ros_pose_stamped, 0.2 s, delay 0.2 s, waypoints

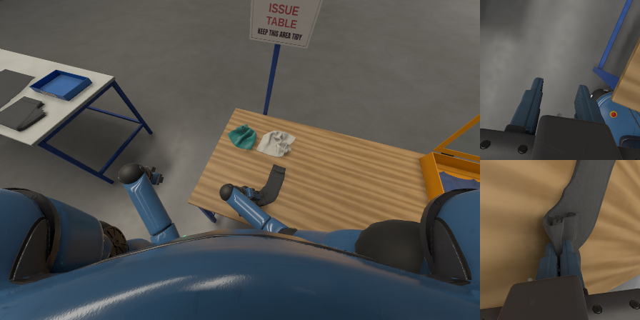R 355 -91 37, 11 -66 -75, 12 -74 67, 8. L 400 404 192, 32 15 -93, -15 -97 -21, 42. Base. Head 0 60. Camera 97 1 898, 50 0 -87, 0 -100 0
right_pose: {position: {x: 0.3553, y: -0.0906, z: 0.0371}, orientation: {x: 0.931, y: 0.077, z: 0.032, w: 0.354}}
right_gripper: {position: 0.0079}
left_pose: {position: {x: 0.4004, y: 0.4036, z: 0.1917}, orientation: {x: -0.979, y: 0.092, z: -0.157, w: 0.094}}
left_gripper: {position: 0.0421}
base: {forward: 0.0000, left: 0.0000, turn_left: 0.000}
head: {pan: 0.001, tilt: 1.048}

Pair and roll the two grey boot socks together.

right_pose: {position: {x: 0.3545, y: -0.0880, z: 0.0369}, orientation: {x: 0.932, y: 0.075, z: 0.032, w: 0.354}}
right_gripper: {position: 0.0224}
left_pose: {position: {x: 0.4008, y: 0.4024, z: 0.1916}, orientation: {x: -0.979, y: 0.092, z: -0.157, w: 0.094}}
base: {forward: -0.0002, left: -0.0002, turn_left: 0.000}
head: {pan: 0.003, tilt: 1.046}
